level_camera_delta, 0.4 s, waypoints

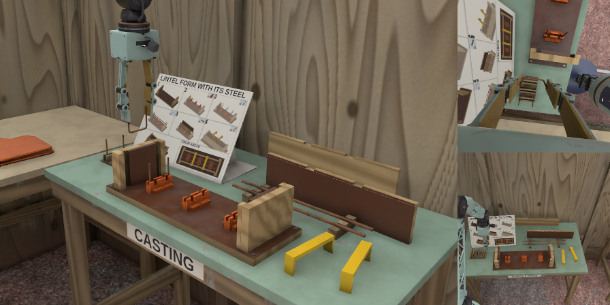R -271 402 1442, -1 100 2, -67 0 -74, 72. Base. Camera 1462, 1 35 94, 100 -2 0

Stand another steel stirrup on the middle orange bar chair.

R563488416498500499492 B500500500
